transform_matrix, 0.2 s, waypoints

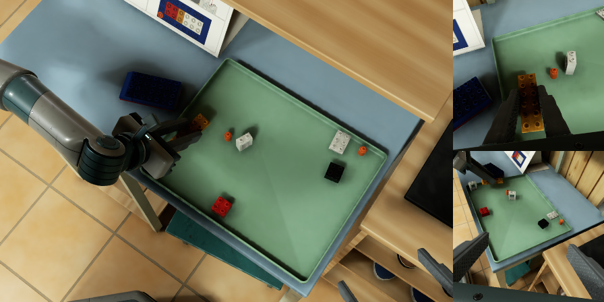R 529 -356 244, 41 64 -65, 84 -54 0, 128. L 594 101 59, 70 -11 -71, -17 -99 -1, 31. Camera 293 -239 1140, 27 22 -94, 59 -81 -2
right matrix: 0.350 0.842 0.410 0.529 0.543 -0.539 0.644 -0.356 0.763 -0.003 -0.646 0.244; gripper: 0.128
left matrix: 0.699 -0.165 0.696 0.594 -0.122 -0.986 -0.111 0.101 0.705 -0.007 -0.709 0.059; gripper: 0.031

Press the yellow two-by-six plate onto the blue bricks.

right matrix: 0.351 0.842 0.410 0.529 0.544 -0.539 0.643 -0.356 0.762 -0.002 -0.647 0.244
left matrix: 0.659 -0.364 0.659 0.601 -0.257 -0.932 -0.257 0.124 0.707 0.000 -0.707 0.079; gripper: 0.021
